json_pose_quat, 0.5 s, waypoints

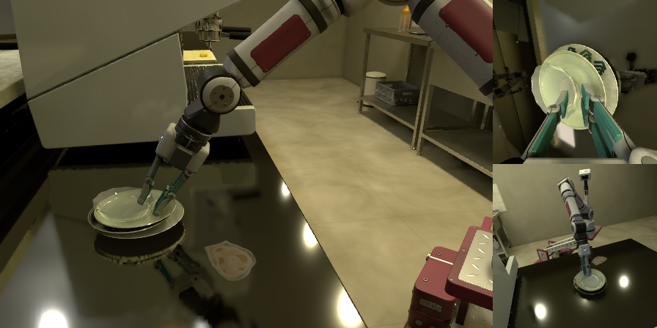R 572 -626 54, 33 -42 -85, -54 65 -53, 22. Camera 1027 -73 416, -74 -55 -38, -59 81 0
{"arm": {"position": [0.572, -0.626, 0.054], "rotation": [0.089, -0.323, 0.905, -0.261], "gripper": 0.022}}

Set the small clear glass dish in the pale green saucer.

{"arm": {"position": [0.541, -0.589, 0.114], "rotation": [0.087, -0.323, 0.905, -0.261], "gripper": 0.074}}
